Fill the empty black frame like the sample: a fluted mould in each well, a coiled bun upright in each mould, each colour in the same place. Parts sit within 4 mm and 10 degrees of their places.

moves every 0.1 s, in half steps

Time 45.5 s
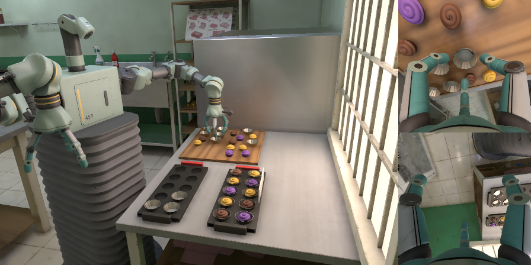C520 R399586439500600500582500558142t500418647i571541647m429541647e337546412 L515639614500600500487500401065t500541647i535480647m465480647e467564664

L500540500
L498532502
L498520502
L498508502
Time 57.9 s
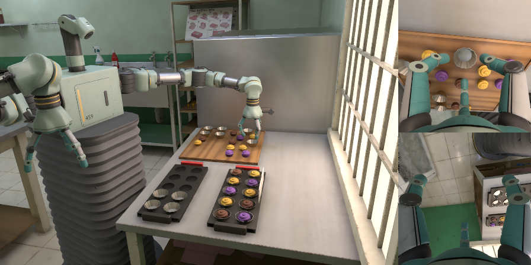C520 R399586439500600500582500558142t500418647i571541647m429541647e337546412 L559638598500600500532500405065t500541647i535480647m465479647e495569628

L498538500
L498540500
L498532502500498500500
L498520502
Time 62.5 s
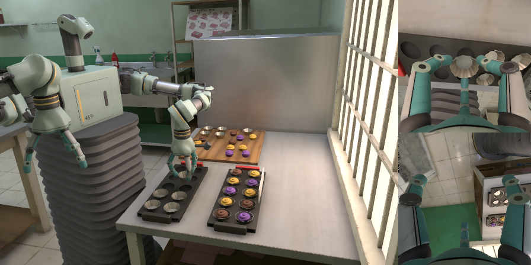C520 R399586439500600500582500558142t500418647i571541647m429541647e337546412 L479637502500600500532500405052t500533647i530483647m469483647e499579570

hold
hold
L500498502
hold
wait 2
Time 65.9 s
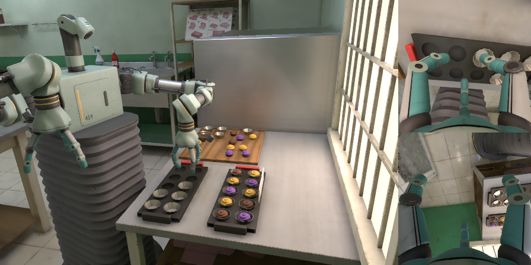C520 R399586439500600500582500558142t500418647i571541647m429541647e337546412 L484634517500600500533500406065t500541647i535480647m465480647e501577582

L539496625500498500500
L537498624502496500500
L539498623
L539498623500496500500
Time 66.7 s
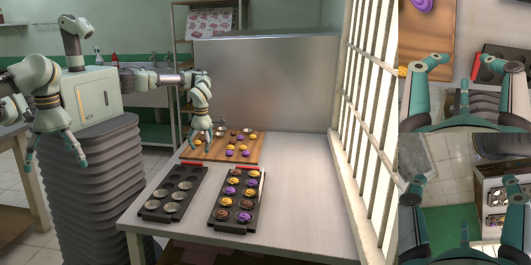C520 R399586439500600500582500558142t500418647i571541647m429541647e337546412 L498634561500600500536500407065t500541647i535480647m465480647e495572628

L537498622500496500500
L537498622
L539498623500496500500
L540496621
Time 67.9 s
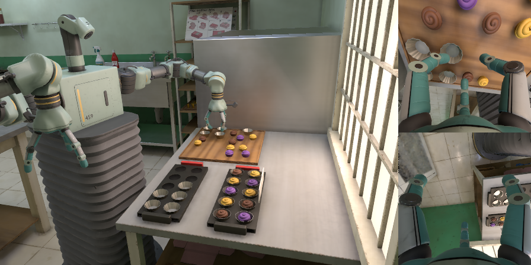C520 R399586439500600500582500558142t500418647i571541647m429541647e337546412 L519635625500600500541500409065t500541647i535480647m465480647e464563666

L518516559
L509516537
L503510517
hold
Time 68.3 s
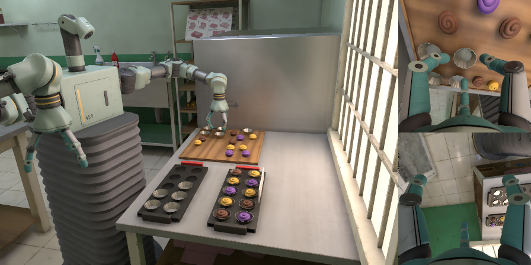C520 R399586439500600500582500558142t500418647i571541647m429541647e337546412 L521637631499600500541500409065t500541647i535480647m465480647e463562667

hold
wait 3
L497496497
L497496495
hold
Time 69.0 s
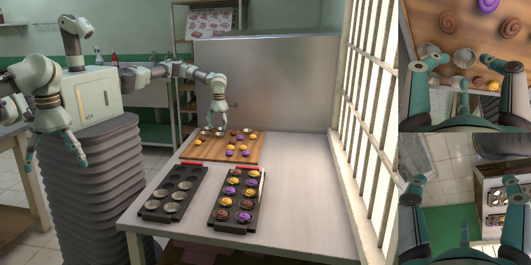C520 R399586439500600500582500558142t500418647i571541647m429541647e337546412 L521637631500600500542500409065t500541647i535480647m465480647e463562667

hold
hold
L496510501
L496524501
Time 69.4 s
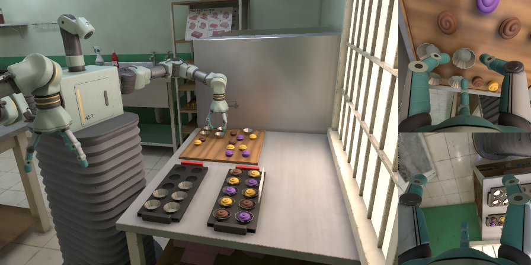C520 R399586439500600500582500558142t500418647i571541647m429541647e337546412 L521638631500600500542500409065t500541647i535480647m465480647e463562667

L496538501
L498540502
L498532502
L498520502
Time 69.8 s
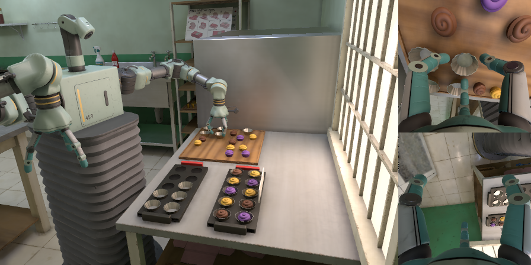C520 R399586439500600500582500558142t500418647i571541647m429541647e337546412 L521645631499600500542500409065t500541647i535480647m465480647e464563666

L498508500
hold
hold
Lt500495500i496502500m504502500
Li495503500m504503500
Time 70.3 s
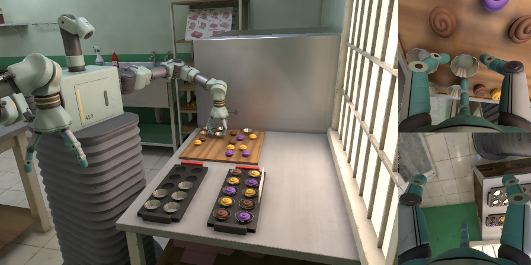C520 R399586439500600500582500558142t500418647i571541647m429541647e337546412 L521646631500600500542500409063t500540647i535480647m465480647e464564666

Lt500495500m504503500
Lt500495500i495503500m504503500
Lt500495500i496502500m504502500
Lt500498499i497502499m503501499
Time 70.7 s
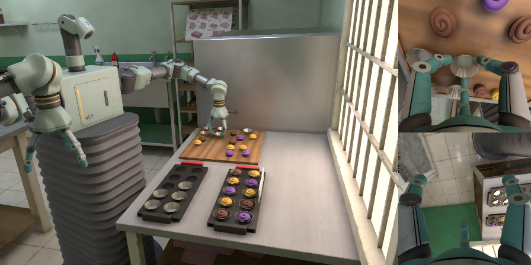C520 R399586439500600500582500558142t500418647i571541647m429541647e337546412 L521646631500600500541500409053t500534647i530482647m469482647e464564666

Lt500496498i494504498m506503498
hold
hold
hold
L498484502i494503498
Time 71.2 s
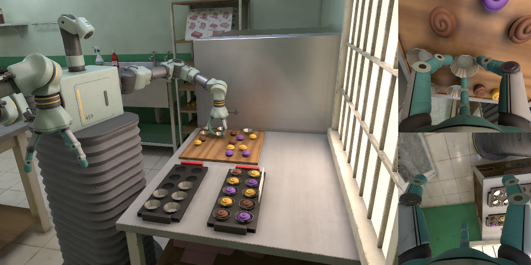C520 R399586439500600500582500558142t500418647i571541647m429541647e337546412 L521646631500600500541500409052t500534646i530483647m470483646e464564666

L496470499
L494448491
L487436477
L473440445
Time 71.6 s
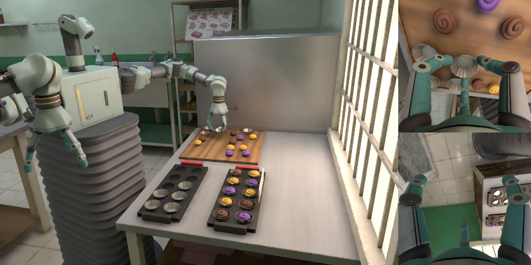C520 R399586439500600500582500558142t500418647i571541647m429541647e337546412 L520639630500600500541500409052t500534646i529483646m470483646e463562667

L457456415
L445476392500500500500
L443488385
L443496385
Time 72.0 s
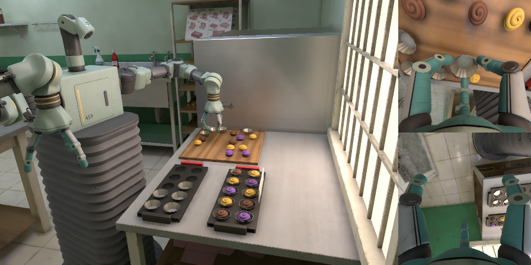C520 R399586439500600500582500558142t500418647i571541647m429541647e337546412 L512634613500600500542500409052t500534646i529483646m470483646e466563665

L441498385
L441498385
L443498384e564522440
L443498384e568520429
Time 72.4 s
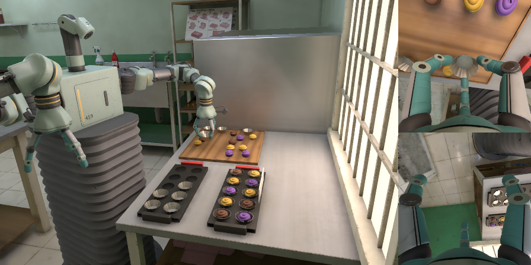C520 R399586439500600500582500558142t500418647i571541647m429541647e337546412 L502634592500600500542500409052t500534646i529483646m470483646e475567657

L443498385e571516417
L443498385e571522409
L443498385e569526398
L443498385
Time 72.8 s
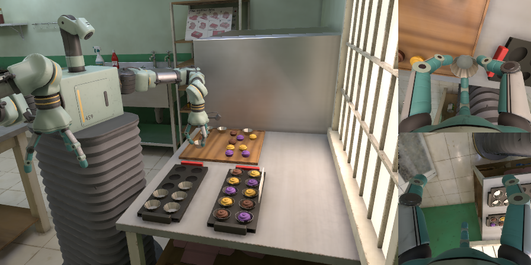C520 R399586439500600500582500558142t500418647i571541647m429541647e337546412 L492634571500600500542500409052t500534646i529483646m470483646e488571641

L443496385
L443498385
L443498385
L443498385
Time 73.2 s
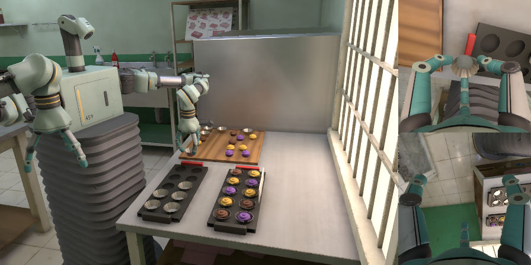C520 R399586439500600500582500558142t500418647i571541647m429541647e337546412 L482634551500600500542500409052t500534646i529483646m470483646e498575619

L442498387
L442498387
L442498387
L445498386
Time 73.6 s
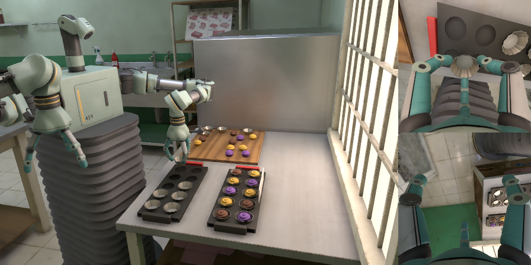C520 R399586439500600500582500558142t500418647i571541647m429541647e337546412 L472634530500600500542500409052t500534646i529483646m470483646e501579593

L444500390
L451506402
L458512419
L472516447m505504499
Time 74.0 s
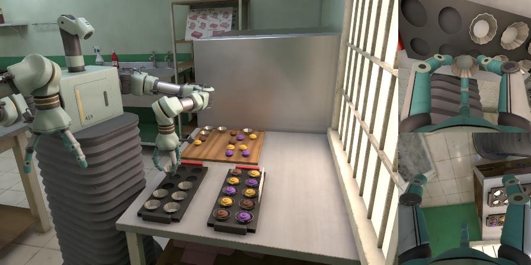C520 R399586439500600500582500558142t500418647i571541647m429541647e337546412 L463635511500600501542501409052t500534646i529483646m470483646e499581571

L482516470
L492510488
hold
hold
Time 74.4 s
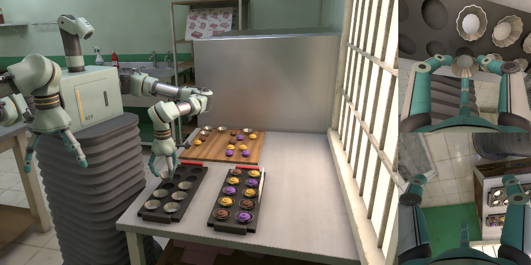C520 R399586439500600500582500558142t500418647i571541647m429541647e337546412 L461638507500600500542500409052t500534646i529483646m470484647e497582567

hold
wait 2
L501498504
L501498506i496504499
L501498506
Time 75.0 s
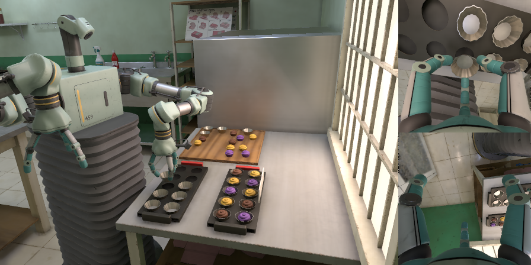C520 R399586439500600500582500558142t500418647i571541647m429541647e337546412 L461638507500600500542500409052t500534646i529483646m470484647e497583567

hold
hold
hold
L500514502
L500528502
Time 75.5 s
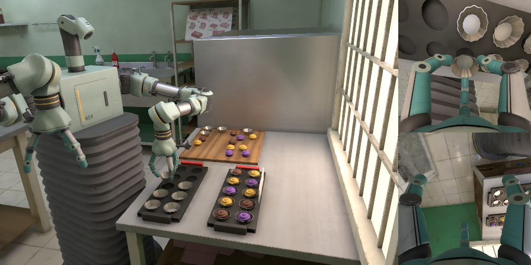C520 R399586439500600500582500558142t500418647i571541647m429541647e337546412 L461639507500600500542500409052t500534646i530484646m470484647e497583568

L499544504
L499546504
L499536504
L500524502t500497500i496502499m504502499
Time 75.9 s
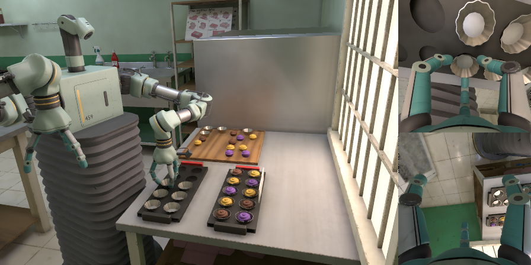C520 R399586439500600500582500558142t500418647i571541647m429541647e337546412 L461647508500600500542500409052t500534646i530484646m470484647e496588568

Lt500499500i499501500m501501500
Lt500501500i501500500m499500500
Lt500502500i502499500m498499500
Lt500503500i503498500m497498500
hold
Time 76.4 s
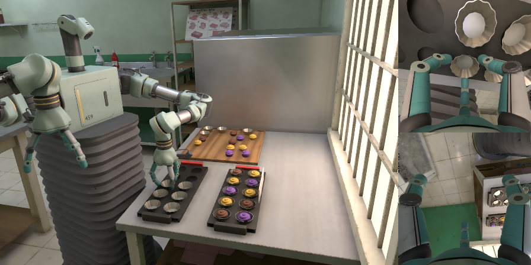C520 R399586439500600500582500558142t500418647i571541647m429541647e337546412 L461648508500600500542500409058t500537647i532482647m468482647e496589568

hold
Li501499500m499499500
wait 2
L500486502
L499470504t500503500i502498500m498498500e501490496
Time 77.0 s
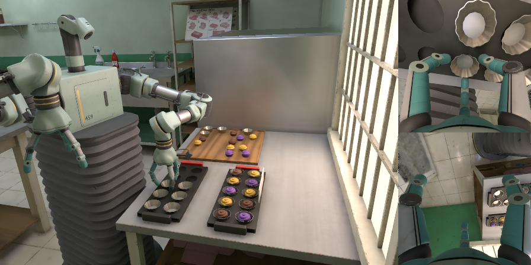C520 R399586439500600500582500558142t500418647i571541647m429541647e337546412 L461647508500600500542500409061t500538647i533481647m466481647e496589568

L500446508500498500500
L504432519500494500500
L518434551500486500500
L529450586500482500500
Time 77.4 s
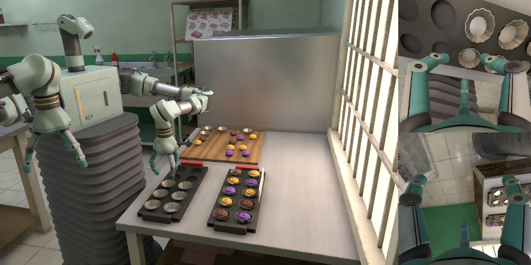C520 R399586439500600500582500558142t500418647i571541647m429541647e337546412 L463636512500600500546500411065t500541647i535480647m465480647e498583571

L537472614500478500500
L539486625500478500500
L538496627500476500500
L539498625500476500500
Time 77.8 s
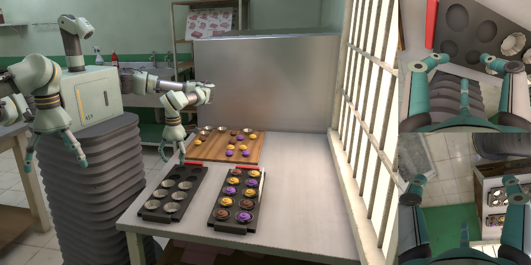C520 R399586439500600500582500558142t500418647i571541647m429541647e337546412 L470634534500600500558500419065t500541647i535480647m465480647e501581593

L537498622502476500500
L539498623502478500500
L537498624502478500500
L539498625500478500500
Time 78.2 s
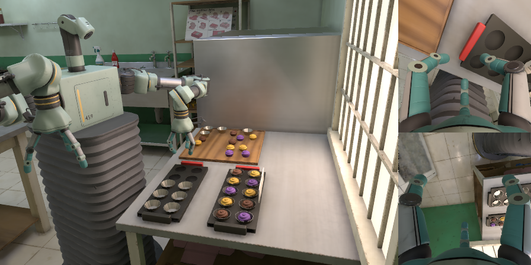C520 R399586439500600500582500558142t500418647i571541647m429541647e337546412 L477634556500600500569500428065t500541647i535480647m465480647e497578620

L537498624500478500500
L537498624500478500500
L535498624500476500500
L535498624500476498500
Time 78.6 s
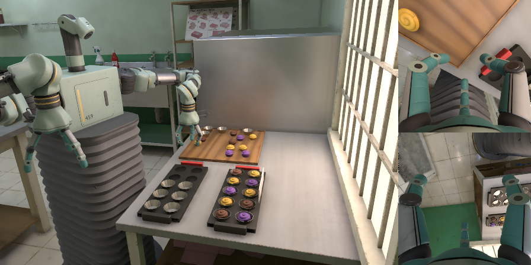C520 R399586439500600500582500558142t500418647i571541647m429541647e337546412 L484634578500600500579500438065t500541647i535480647m465480647e484573646

L535498624500476498500
L535498624500478498500
L535498624502478500500
L535498624502478500500
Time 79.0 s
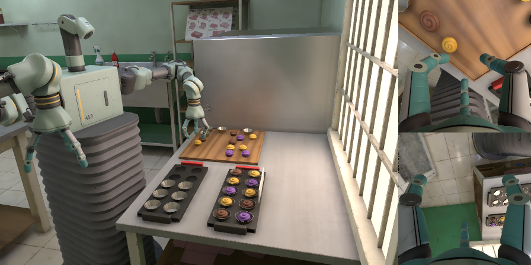C520 R399586439500600500582500558142t500418647i571541647m429541647e337546412 L490634600500600500587500450065t500541647i535480647m465480647e468564664

L533496624500476500500
L533498624500476500500
L533498624500476500500
L531500621500478500500e441474528
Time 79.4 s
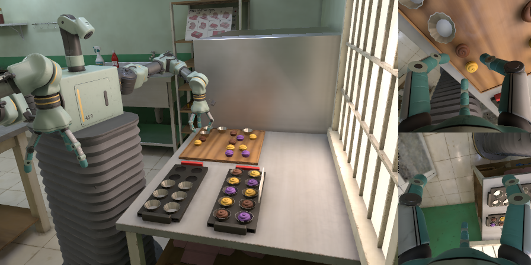C520 R399586439500600500582500558142t500418647i571541647m429541647e337546412 L497634622499600500593500463065t500541647i535480647m465480647e454556673

L528506608500480498500
L522512589500484498500
L514516560502488498500
L508516539502492500500
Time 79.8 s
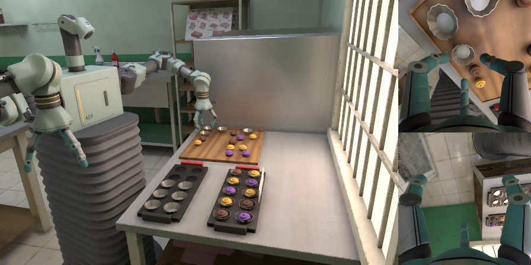C520 R399586439500600500582500558142t500418647i571541647m429541647e337546412 L501636637500600500596500472065t500541647i535480647m465480647e447553676

L503510517
hold
hold
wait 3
L497496497
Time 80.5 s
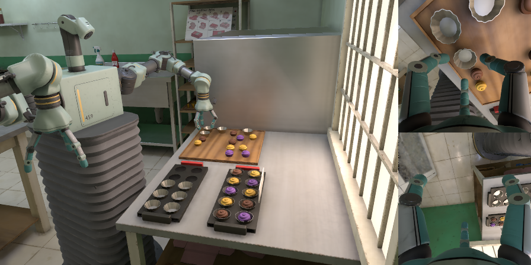C520 R399586439500600500582500558142t500418647i571541647m429541647e337546412 L501638639500600500596500473065t500541647i535480647m465480647e447553676

hold
hold
hold
L498512498
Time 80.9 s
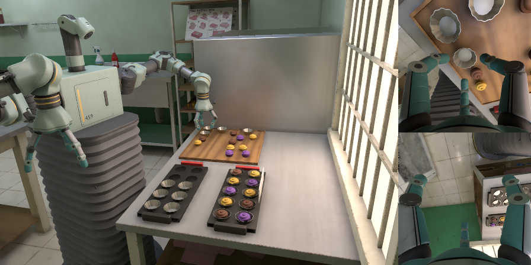C520 R399586439500600500582500558142t500418647i571541647m429541647e337546412 L501637638500600500596500473065t500541647i535480647m465480647e447553676

L498526498
L496538499
L498538502
L498530502
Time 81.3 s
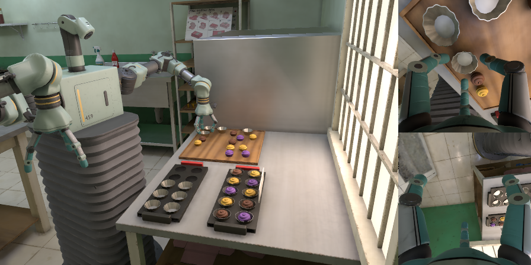C520 R399586439500600500582500558142t500418647i571541647m429541647e337546412 L501644638500600500596500473065t500541647i535480647m465480647e449554675

L498520500
L498508500
hold
hold
Lt500496500i496502500m504502500
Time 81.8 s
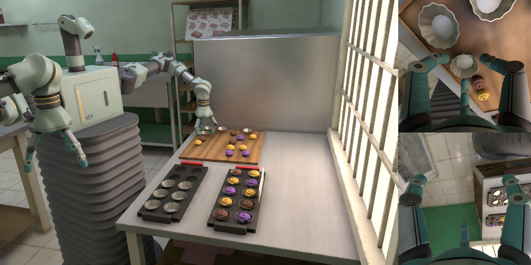C520 R399586439500600500582500558142t500418647i571541647m429541647e337546412 L501646638500600500596500473065t500541647i535480647m465480647e450555674

Lt500495500i496503500
Lt500495500i496503500m504503500
Lt500495500i496503500m504503500
Lt500495500i496502500m504503500
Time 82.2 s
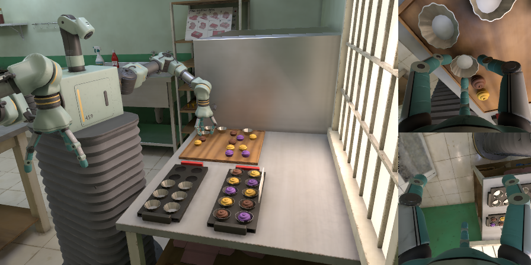C520 R399586439500600500582500558142t500418647i571541647m429541647e337546412 L501646638500600500596500473055t500535647i531482647m469482647e450555674

Lt500499500i498501500m502501500
Lt500496498i494503498m506503498
hold
hold
Lt500496499
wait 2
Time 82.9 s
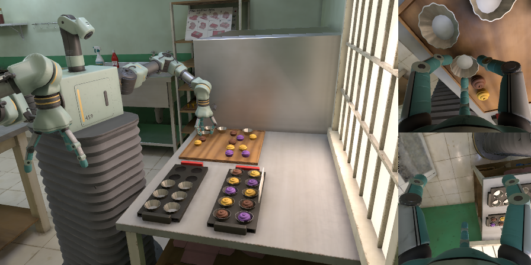C520 R399586439500600500582500558142t500418647i571541647m429541647e337546412 L501646638500600500596500473054t500535646i530483646m470482646e450555674

L498486500
L497470497
L496448491500496500500
L495436476500494500500
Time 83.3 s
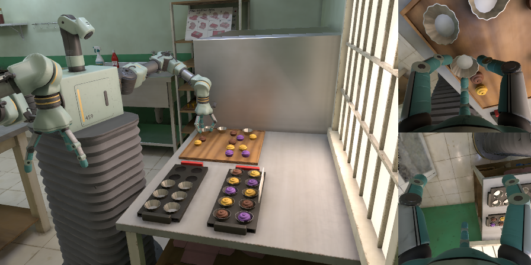C520 R399586439500600500582500558142t500418647i571541647m429541647e337546412 L501641637500600500597500474054t500535646i530483646m470482646e448554675

L490440441500490500500e506506499
L487456407500488500500
L485476380500488500500
L486490374500486500500
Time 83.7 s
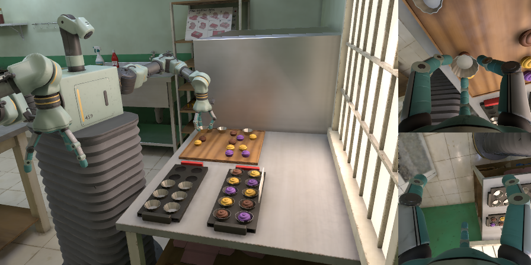C520 R399586439500600500582500558142t500418647i571541647m429541647e337546412 L499634621500600500598500481054t500535646i530483646m470482646e452556673

L484496372500486500500
L482498373498486500500
L482498373498486500500
L482496375498486500500
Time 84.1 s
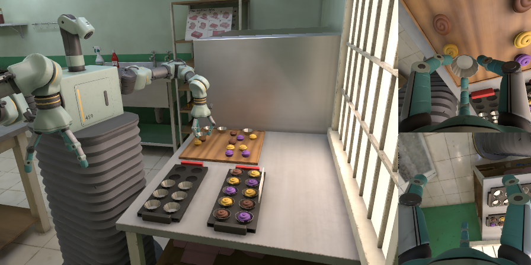C520 R399586439500600500582500558142t500418647i571541647m429541647e337546412 L496634598500600500599500490054t500535646i530483646m470482646e467563664

L482496373500486500500
L484496374500486500500
L484498374500486500500e587544392
L484498374498484500500e580534386
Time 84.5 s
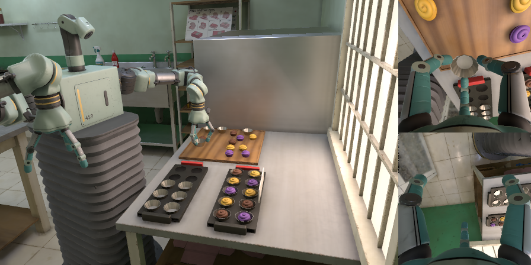C520 R399586439500600500582500558142t500418647i571541647m429541647e337546412 L494634576500600500600500499054t500535646i530483646m470482646e483572648

L482498373500484500500e573534377
L482498375500486500500e564534371
L482498375500486500500e555532369
L483502378498486500500
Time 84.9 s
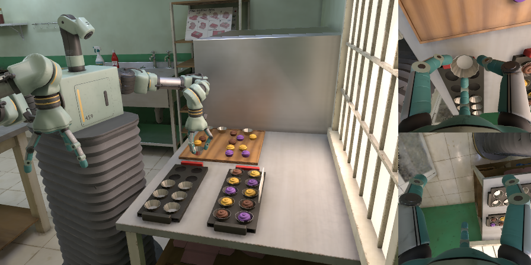C520 R399586439500600500582500558142t500418647i571541647m429541647e337546412 L491634553500600500600500508054t500535646i530483646m470482646e495578626

L487506391498488500500
L489510410498490500500
L493514439500492500500
L493516464
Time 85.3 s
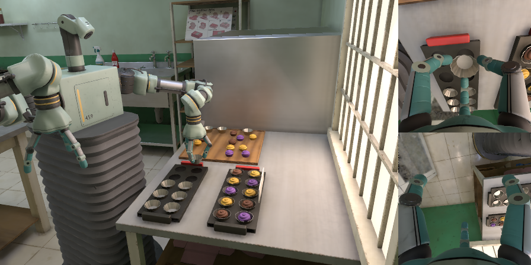C520 R399586439500600500582500558142t500418647i571541647m429541647e337546412 L489636537500600500599500514054t500535646i530483646m470482646e499582608

hold
L498504498
L500500502498500500500
hold
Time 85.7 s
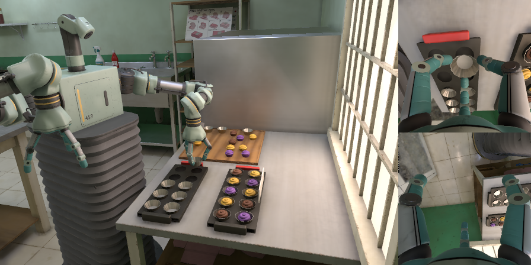C520 R399586439500600500582500558142t500418647i571541647m429541647e337546412 L489638536500600500599500515054t500535646i530483646m470482646e499583605

Li495504499m505504499
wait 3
L499498504
hold
L499498504
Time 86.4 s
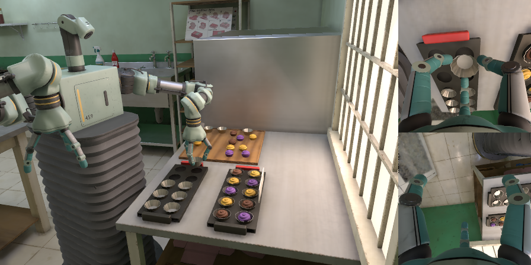C520 R399586439500600500582500558142t500418647i571541647m429541647e337546412 L489638536500600500599500515054t500535646i531483647m470483647e499583606

hold
hold
L498512502
L497528503
L497544503
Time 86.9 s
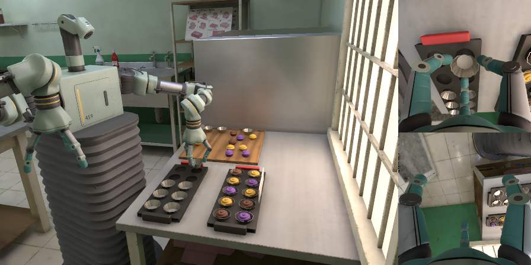C520 R399586439500600500582500558142t500418647i571541647m429541647e337546412 L489641537500600500599500515054t500535646i531483647m470483647e499585606

L500546502i494502498
L500536502
L500522502t500497500i496502499m504503499
L500510502t500499500i499501500m501501500
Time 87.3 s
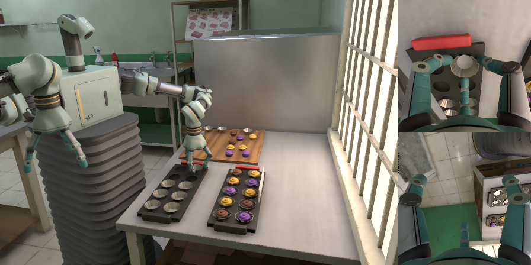C520 R399586439500600500582500558142t500418647i571541647m429541647e337546412 L489647537500600500599500515054t500535646i530483646m469483647e498589607

Lt500501500i501500500m500499500
Lt500502500i502499500m498499500
Lt500502500i502499500m498498500
Li502499500
hold
